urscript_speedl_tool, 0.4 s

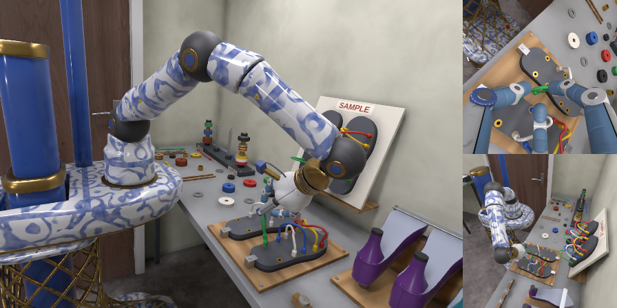R 117 306 570, -35 73 58, 72 -18 67, 27, tips 0 -21 147, 18 10 147, -19 11 146. Base. Camera 451, 3 29 96, 100 -9 0

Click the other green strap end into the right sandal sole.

speedl(in_tool([0.025, 0.046, 0.019, 0.02, -0.61, 0.70]), a=5)
rq_move(214)
set_thumb([0.000, -0.004, 0.003])
set_index([0.005, 0.002, 0.003])
set_middle([-0.002, -0.001, 0.003])
set_base([0.000, 0.000, 0.000])
